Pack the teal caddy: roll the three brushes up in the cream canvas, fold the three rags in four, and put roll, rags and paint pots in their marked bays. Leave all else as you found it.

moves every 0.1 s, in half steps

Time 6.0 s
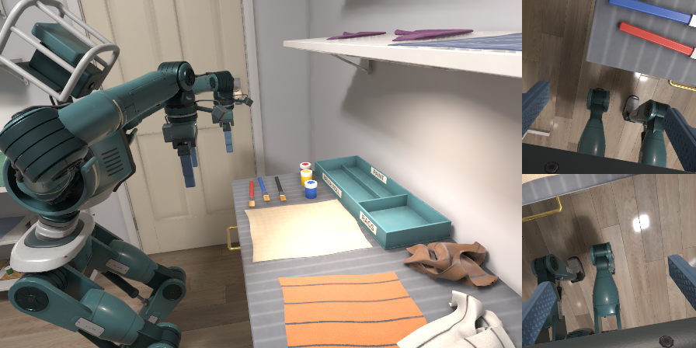C523 R457575425500600500513500401110e424532359 L468590523500600500512500401110e420547581

hold
R505490488500504494500 L499488498500504492500
R514474469499512484500 L500468494501508481500
R518464455500518479500 L500454492501512475500
R519462453500518477500 L502452491500514473500
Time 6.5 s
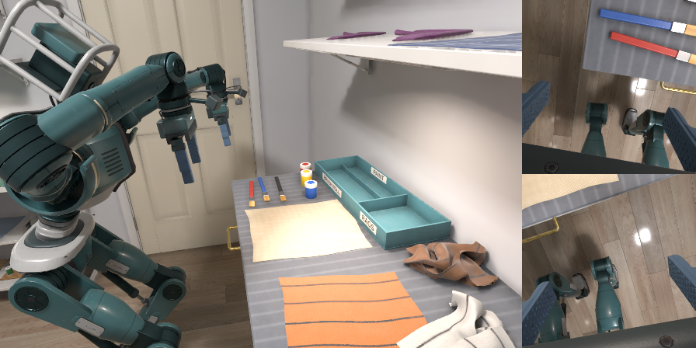C523 R459570420510600500505499400110e420533355 L468584522511599500507500400110e418544583

R519462453498518478500 L502452491498514473500
R519460453498518478500 L502450491498512471500
R519460453500518477500 L502450491500512471500
R519460453500518477500e472506483 L502452491500514473500
R519462453498518478500 L502452491500514473500
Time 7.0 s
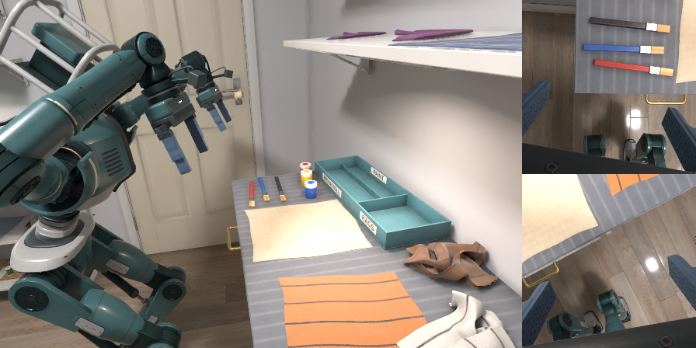C523 R465558405533594495486499401110e412536350 L468569519539592496492499400110e413541586

R517462453498518478500 L499450490500512473500
R513470467499514482500 L500464492500508479500e483488507
R506486484 L499484498500504492500
hold
hold
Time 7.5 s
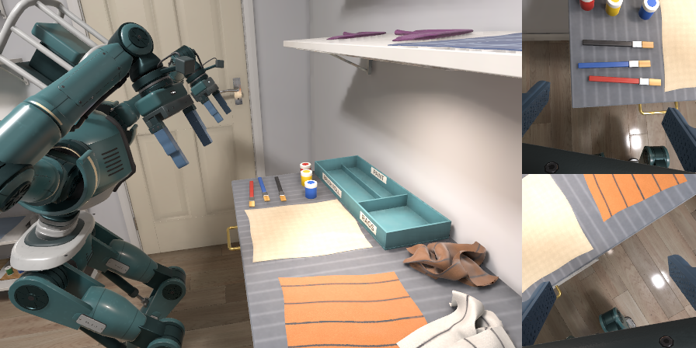C523 R467553399541591491478500402110e409538348 L468563518550587493487500401110e410539587

hold
B501498500
B503494500
B506488500
R502502499 B509482500
B512477500
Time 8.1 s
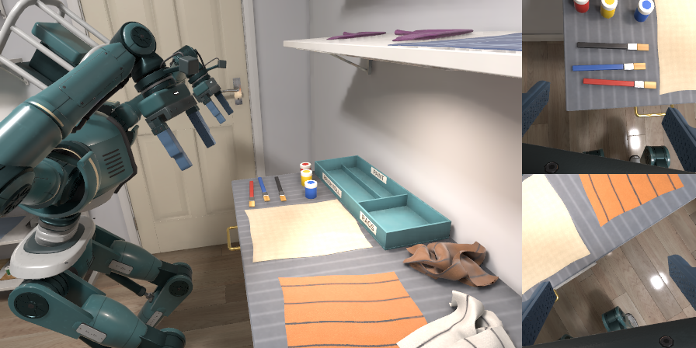C523 R470553395541591491478500402110e412538343 L471563514550587493487500401110e413539583

B514473500
B516469500
B517466500
B518465500
B518465500
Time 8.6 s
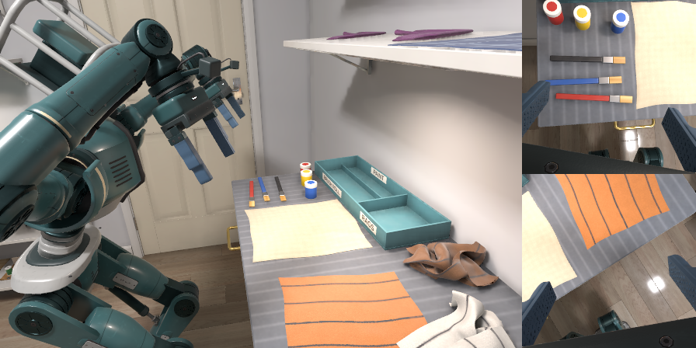C523 R480553381541591491478500402110e423538327 L481563499549587493487500401110e424539567

L500500500 B517466500
B516468500
B515471499
B514475499
B511479500
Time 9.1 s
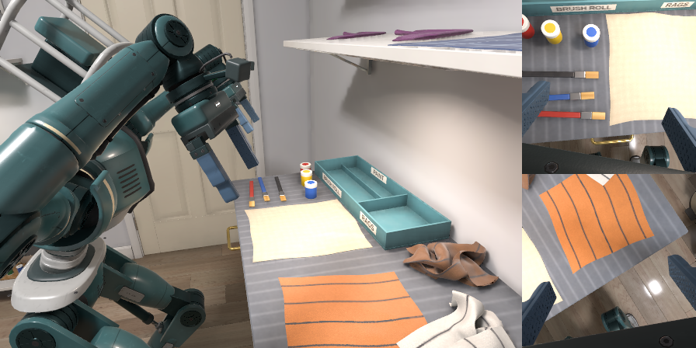C523 R492553363541591491478500402110e434538312 L493563482549587493486500401110e435539551

B508484500
B505490500
B502496500
hold
hold
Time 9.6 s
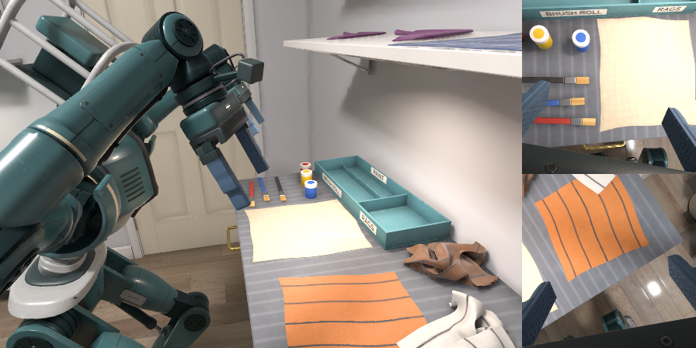C523 R495553359541591491478500402110e437538307 L496563477549587493487500401110e438539547

hold
hold
L497518509504514505493
L491536519509526508485
L490544522509530510500
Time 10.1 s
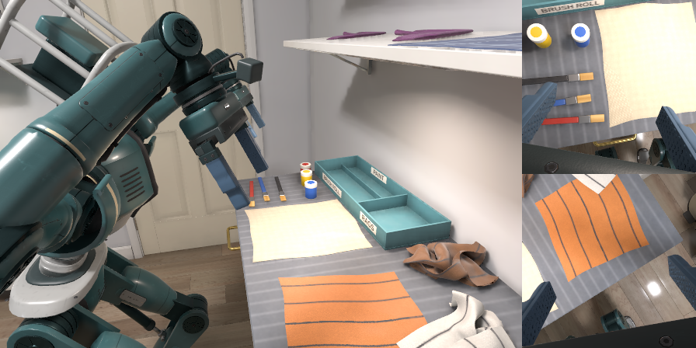C523 R495553359541591491478500402110e437538307 L495568480545589491474503403095e437542549

L490542522510532512490
L490542522512532511500
L490542522512530511493
L490542522510530512500
L490542522509530510492
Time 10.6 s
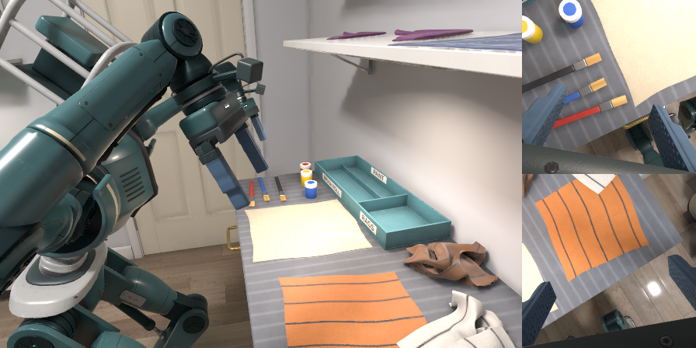C523 R495553359541591491478500402110e437538307 L492579486532594488446507416076e434549553

L490542524509530510500
L490542524512530511493
L490542524512530511500
L490542522510532512493
L490540522509530510500e492510507
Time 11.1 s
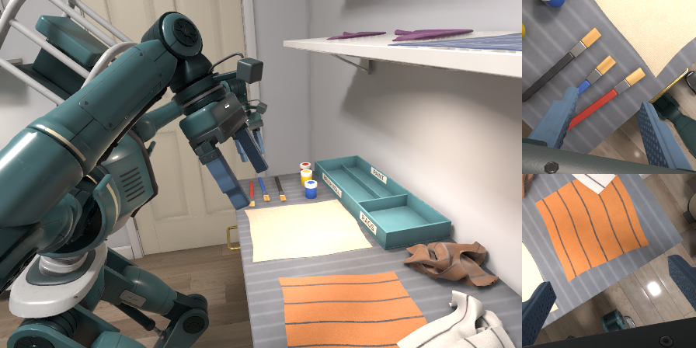C523 R495553359541591491478500402110e437538307 L489591492518598489423507437058e432554555

L490540524509530510492
L490540524511530509500
L490542524512530511493
L488542524510532512500
L491540526510532512493
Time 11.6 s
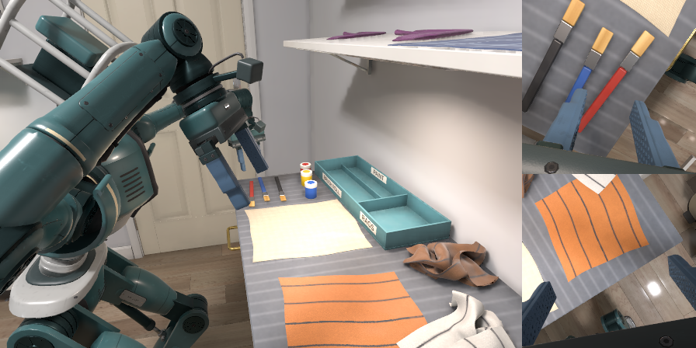C523 R495553359541591491478500402110e437538307 L487601498507600494408504460043e431558556

L491540526511530509500
L492538523509528510500
L494522514506518507500
hold
hold
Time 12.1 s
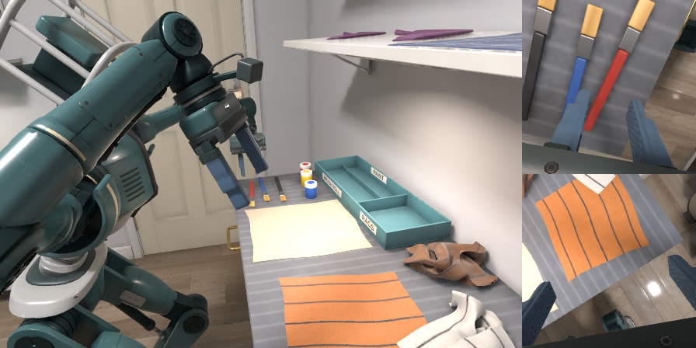C523 R495553359541591491478500402110e437538307 L485609503500600500402500479036e431560556

L500500500
hold
R501500504502500499500
R500502513506498500500
R499504525511498501500
R499506538517496501500
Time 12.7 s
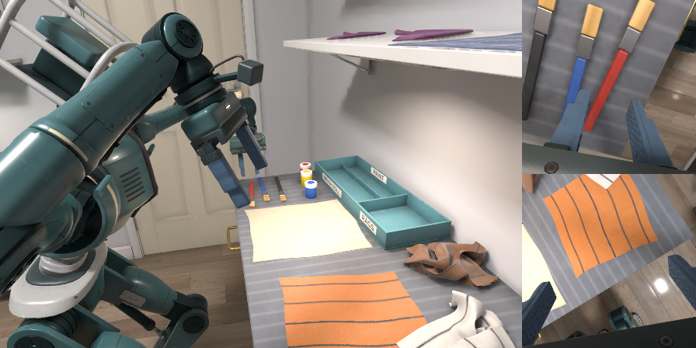C523 R495554363541591497479506402110e437538307 L485609503500600500402500479036e431560556

R496508551521494502500
R492508565528494504500
R489504576535494506500e502496501
R482500587542496508500e501496502
R475496597548496513500e505500503
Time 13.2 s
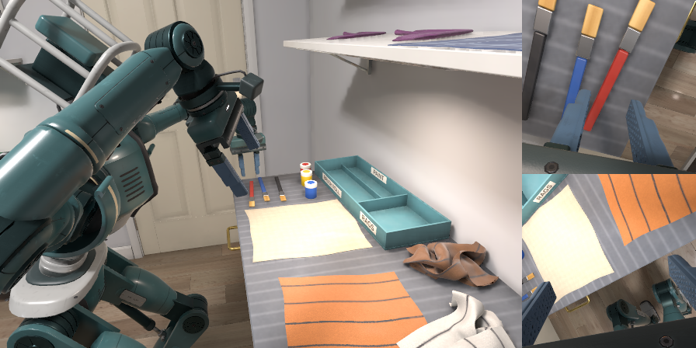C523 R492555383536589528482536408110e439537308 L485609503500600500402500479036e431560556

R469490605553496518500e509502503
R461478609557498523500e509502502
R453466610560502528500e509502503
R451456608565504535500e512504505
R450442605567506545500e512504505
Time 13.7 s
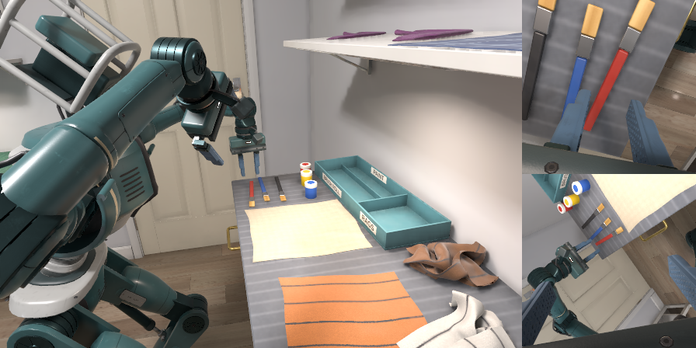C523 R480546413516567573466573441110e442537309 L485609503500600500402500479036e431560556

R451428596567508551500e512502505
R458418583567510557500e514504504
R467410570567512566500e514506504
R481406556565514572500e514506504
R498404542563516577500
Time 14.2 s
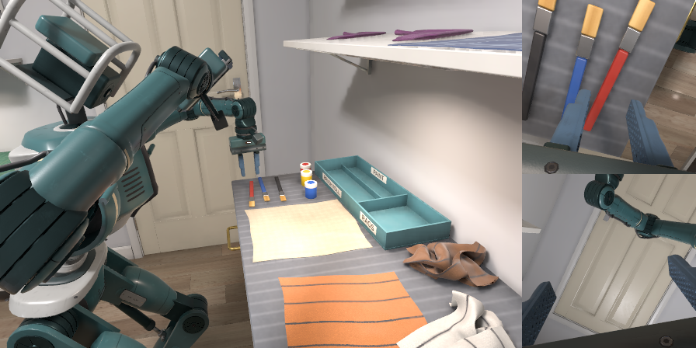C523 R472523432502516599419558492110e445538311 L485609503500600500402500479036e431560556

R515410529561518580500
R532422516558520583500
R547436503554520584500
R560454493550520585500
R571474485546522584500
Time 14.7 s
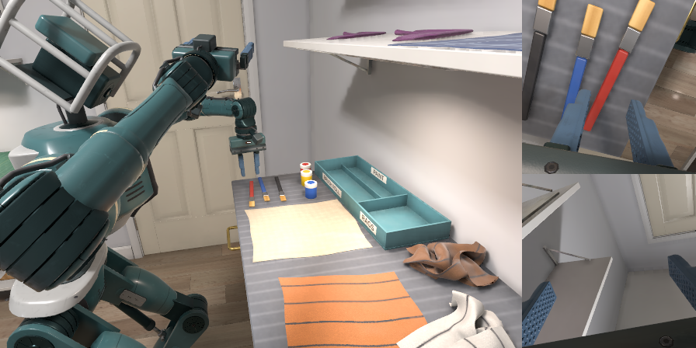C523 R484506434527475593405478522110e449539313 L485609503500600500402500479036e431560556

R573494480541522582500e514508506
R572514477538524578500
R574532474533526576500
R565544472529526571500
R556556471526526565500e512508507
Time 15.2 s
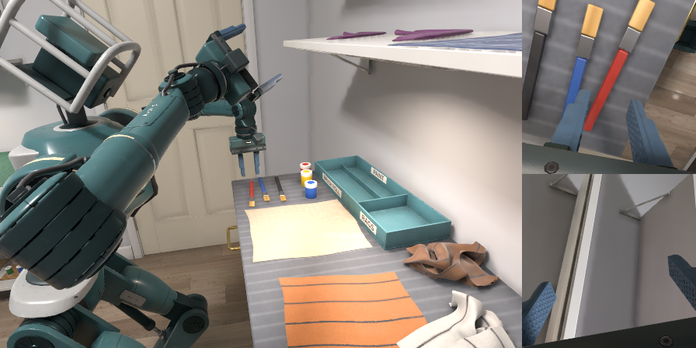C523 R503513427565480573450416521110e453540315 L485609503500600500402500479036e431560556

R548562471522526560500e514510506
R538564472518524555500e512508505
R527562473514522548500
R520560475511520543500
R513554480508518535500
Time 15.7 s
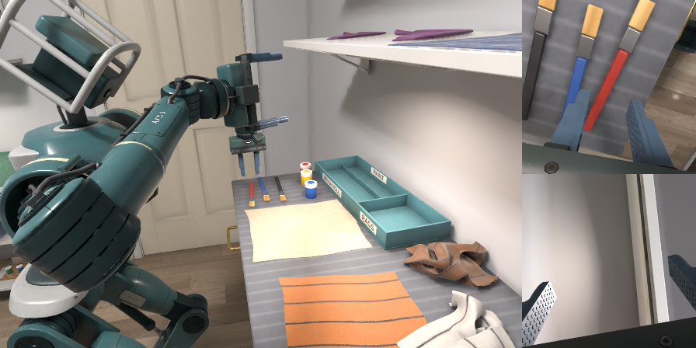C523 R511530420583505556498401512110e455542316 L485609503500600500402500479036e431560556

R509544481504516528500
R506536484502514522500
R503526489503510516500
R500516494503506510500
hold
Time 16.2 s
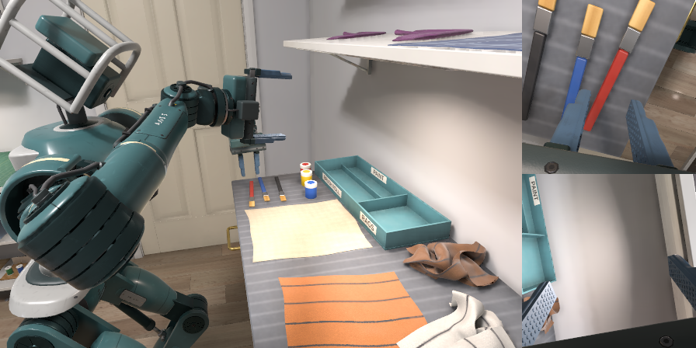C523 R512538416586517548515401508110e456542316 L485609503500600500402500479036e431560556

hold
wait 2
R500522494491504513500 L499518496500510500500
R499546488485506525500 L498534492500520500500
R496552487484508530500 L498540492500524500500
R494552485484508530500 L496538495500522500500
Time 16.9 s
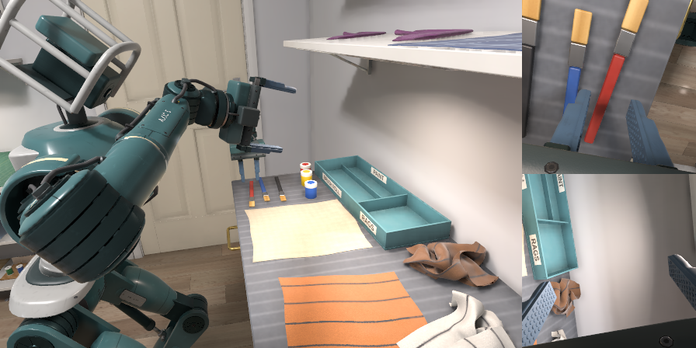C523 R512545414584534543530406515110e456540318 L485615502500600500400500491036e432562556

R494554485484508532500 L497536497
R494554485486510531500 L499536498500504500500e500506500
R492554486486510531500 L500536500
R492548486486508529500 L500532500
R495530491491504519500 L500520500
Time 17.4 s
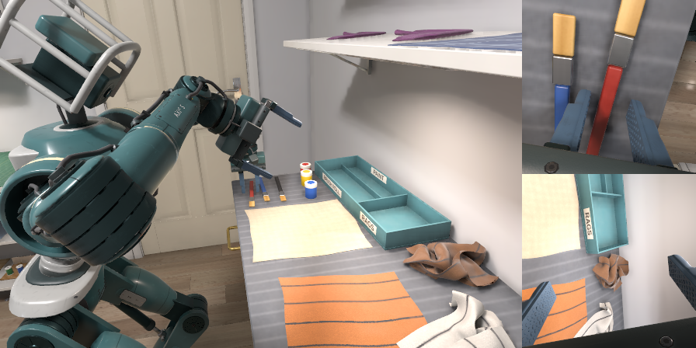C523 R509560410573562529557422524110e459538321 L484625501500600500400500497036e432565556

R499510496
hold
hold
L500500500500500500495
hold
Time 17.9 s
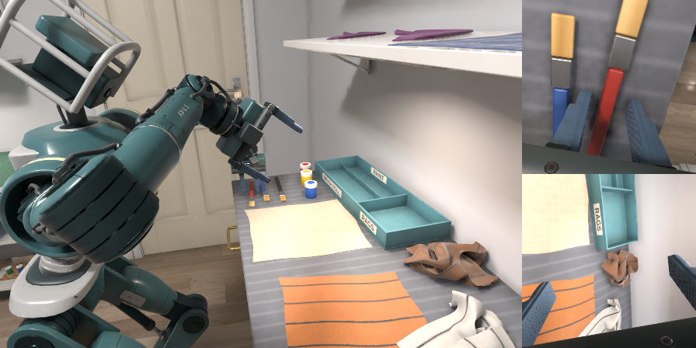C523 R509561410571565528560424524110e459538321 L485625501500600500400500497031e432565556

L500500500500500500495
hold
L500500500500500500495
hold
L500500500500500500495
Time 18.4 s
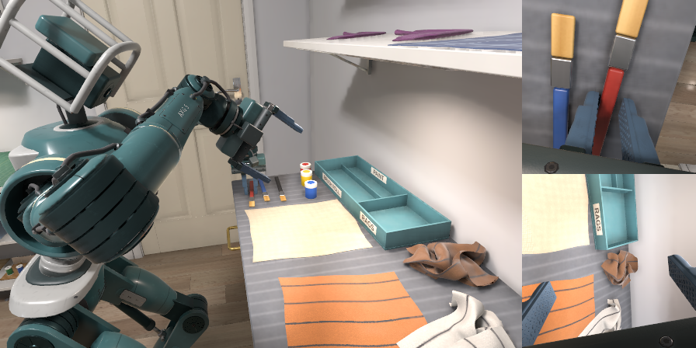C523 R509561410571564528560424524110e459538321 L485625501500600500400500497021e432565556

hold
L500500500500500500495
hold
L500500500500500500496
hold
L500500500500500500496
hold
L500500500500500500505
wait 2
L501486498
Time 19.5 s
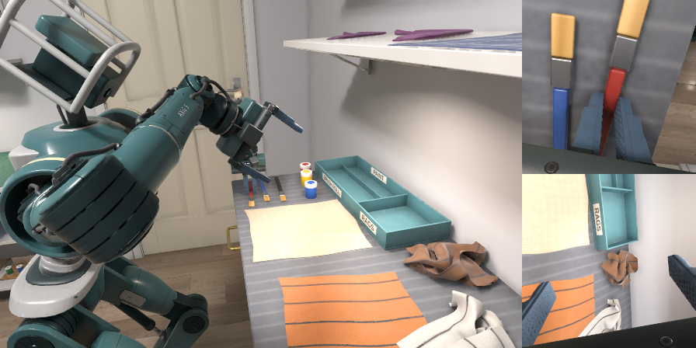C523 R509561410571564528560424524110e459538321 L485625501500600500400500497013e432565556

L501474498
L503470495
L505470490
L515464466
L526460440
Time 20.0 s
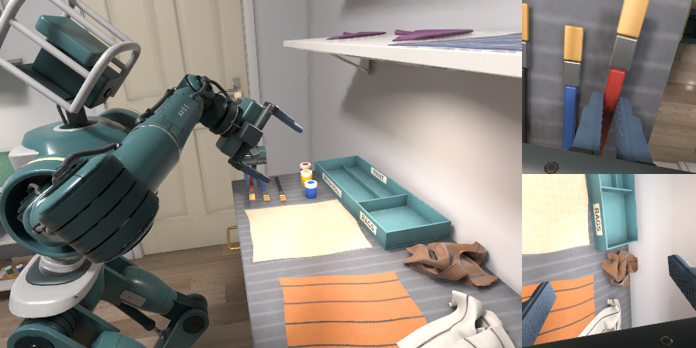C523 R509561410571564528560424524110e459538321 L486617498500600500400500497013e435563554

L529474423500498500500e565484453
L531492414500494500500e569486444
L530500410498494499500e564490441
L530500410498494499500
L530500410500494500500
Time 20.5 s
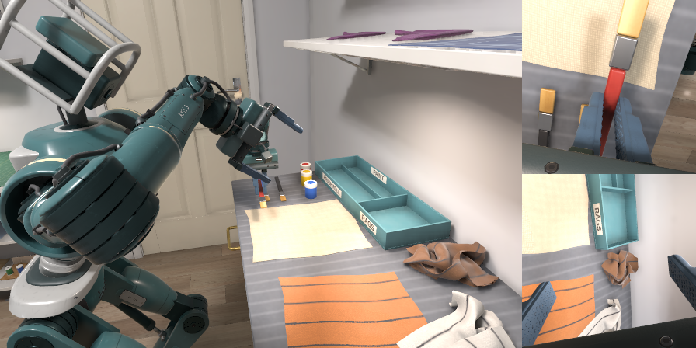C523 R509561410571565528560424524110e459539321 L494614474500600500400500492013e453559539

L530500410500494500500
L530502410499494498500
L529502414499494498500
L522510435
L514518456
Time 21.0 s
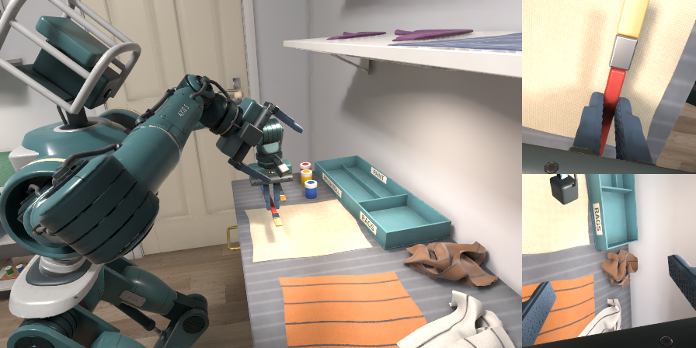C523 R509561410571564528560424524110e459539321 L502615451500600501401500487013e466560519

L511522467
L510522472e510504472
L507524481
L502526491
L499528498
